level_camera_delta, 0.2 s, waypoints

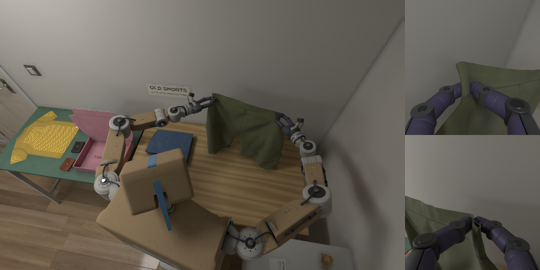R 341 874 766, -36 5 93, 89 31 33, 0, tips 0 -6 147, 0 8 148. L 21 872 888, 88 5 47, 46 -31 -83, 0, tips 0 4 146, 0 -12 148. Base. Camera 2144, -4 80 60, 100 5 0

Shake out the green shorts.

R493533478498494499500t500533477i500454463 L493533480499506501500t500469478i500546466 B500500499
